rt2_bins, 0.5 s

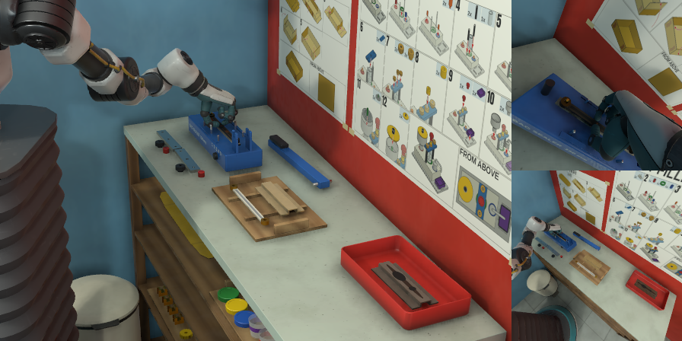R 622 -417 54, 0 -10 -100, 46 -88 8, 2, tips 18 34 107, 20 56 108, 6 45 64, -10 42 57, -22 42 52. Base. Camera -1377 -685 859, 90 8 -42, 9 -100 0

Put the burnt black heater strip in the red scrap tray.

0 127 128 130 128 128 128 255 128 128 128 128 128 128 128 128 128 128 128 128 128 128 128 128 128 128
